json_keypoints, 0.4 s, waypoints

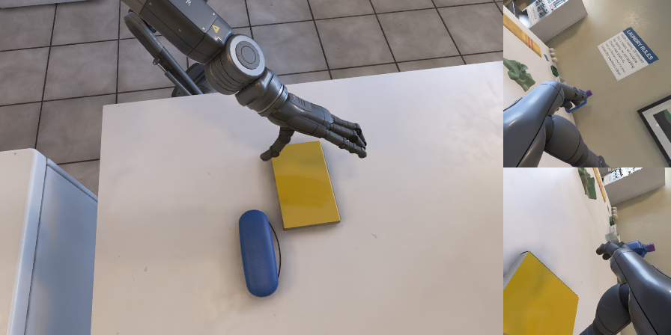R 580 -402 99, 41 -27 -87, 76 64 16, 96, tips 15 -36 106, 21 130 107, 4 131 108, -13 131 105, -30 124 85. L 466 -64 416, 50 -85 16, -87 -50 5, 96, tips 15 12 123, 21 -106 124, 4 -106 125, -13 -107 122, -28 -104 102. Camera 650 -682 639, -25 33 -91, 80 60 0
{"right": {"points": [530.1, -369.3, 203.5, 535.9, -439.2, 90.2, 623.5, -365.4, 108.6], "thumb": [15.4, -35.8, 106.5], "index": [21.0, 130.0, 107.2], "middle": [3.8, 130.5, 108.3], "ring": [-12.7, 131.0, 104.8], "little": [-30.4, 123.5, 85.3]}, "left": {"points": [405.9, 38.8, 396.9, 415.6, -92.4, 418.3, 516.0, -34.6, 412.8], "thumb": [15.0, 11.9, 123.1], "index": [21.1, -105.6, 124.2], "middle": [4.0, -106.2, 125.3], "ring": [-12.6, -106.9, 121.5], "little": [-28.2, -104.4, 102.2]}}

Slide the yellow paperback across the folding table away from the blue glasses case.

{"right": {"points": [528.7, -366.3, 188.8, 532.3, -448.3, 83.8, 614.4, -366.4, 86.7], "thumb": [14.8, -35.8, 106.9], "index": [21.0, 130.0, 107.7], "middle": [3.8, 130.0, 108.6], "ring": [-12.6, 131.2, 104.7], "little": [-30.9, 124.7, 83.6]}, "left": {"points": [405.9, 38.7, 396.7, 415.6, -92.5, 418.3, 516.0, -34.7, 412.9]}}
